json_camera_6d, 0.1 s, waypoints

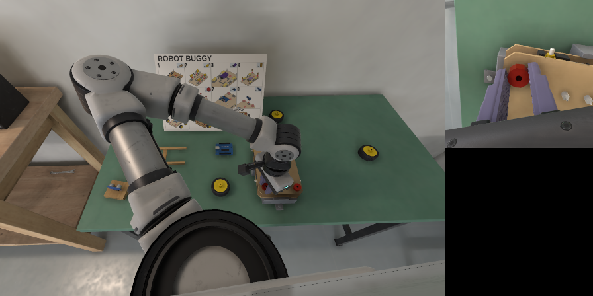R 136 119 593, 1 58 81, -41 -74 54, 23. Base. Head -7 54. Camera 634, 0 -58 -81
{"arm": {"position": [0.136, 0.119, 0.593], "rotation": [-0.914, 0.334, -0.232, -0.406, -0.740, 0.537], "gripper": 0.023}, "base": [0.000, 0.000, 0.000], "head": [-0.128, 0.948]}

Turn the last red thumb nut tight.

{"arm": {"position": [0.135, 0.119, 0.593], "rotation": [-0.995, -0.075, 0.061, 0.096, -0.806, 0.584], "gripper": 0.013}, "base": [0.000, 0.000, 0.000], "head": [-0.124, 0.946]}
